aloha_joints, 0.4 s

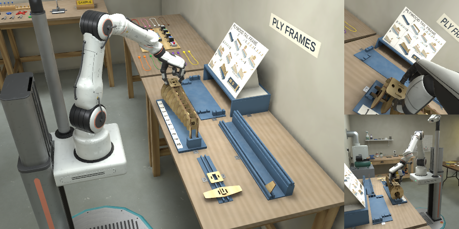R joints -48 14 108 -57 46 67, 523 389 174, 1 -1 -100, 100 1 1, 34, tips 22 27 176, 22 101 178, 9 64 89, -15 61 80, -31 59 72. Torso joints 549. Base. Camera 101 -1164 1051, 21 80 -56, 97 -26 0
[-0.842, 0.248, 1.892, -1.000, 0.806, 1.167, 0.25, 0.022, 0.027, 0.176, 0.022, 0.101, 0.178, 0.009, 0.064, 0.089, -0.015, 0.061, 0.080, -0.031, 0.059, 0.072, 0.549, 0.000, 0.000, 0.000]

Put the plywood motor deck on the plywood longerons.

[-0.843, 0.249, 1.895, -1.002, 0.804, 1.171, 0.26, 0.022, 0.026, 0.176, 0.022, 0.103, 0.178, 0.009, 0.064, 0.089, -0.015, 0.061, 0.079, -0.030, 0.059, 0.072, 0.549, 0.000, 0.000, 0.000]
